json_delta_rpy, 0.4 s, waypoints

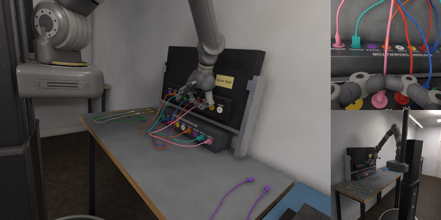R 587 22 192, 16 31 -94, -33 91 24, 0, tips 0 -12 159, 30 94 177, 0 6 162, -30 95 176. Base. Camera 93 -637 391, 43 85 -28, 90 -42 11

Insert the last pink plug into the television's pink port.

{"arm": {"position": {"x": 6.9, "y": 2.5, "z": 1.6}, "rotation": {"roll": 0.0, "pitch": -0.1, "yaw": -0.1}, "thumb": {"thumb_x": 0.0, "thumb_y": 17.0, "thumb_z": -12.0}, "index": {"index_x": 0.0, "index_y": 1.0, "index_z": 0.0}, "middle": {"middle_x": 0.0, "middle_y": -28.0, "middle_z": -21.0}, "ring": {"ring_x": 0.0, "ring_y": 0.2, "ring_z": -0.1}}, "base": {"forward": -0.1, "left": 0.0, "turn_left": 0.0}}
